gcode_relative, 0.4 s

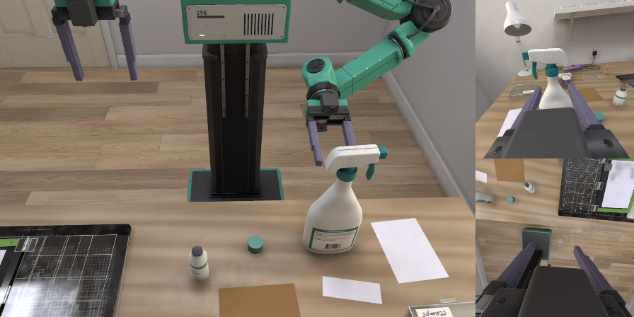R 419 -225 357, 0 0 -100, 0 -100 0, 80. L 468 179 195, 98 -1 -18, -1 -100 0, 54. Camera 999 -20 703, -73 2 -69, 3 100 0

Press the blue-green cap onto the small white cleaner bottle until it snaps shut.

T1 G91 G1 X0.5 Y-0.1 Z-0.2
T2 G91 G1 X-11.5 Y-64.4 Z-46.6 A0.4 B12.6 C-2.8 S54.3
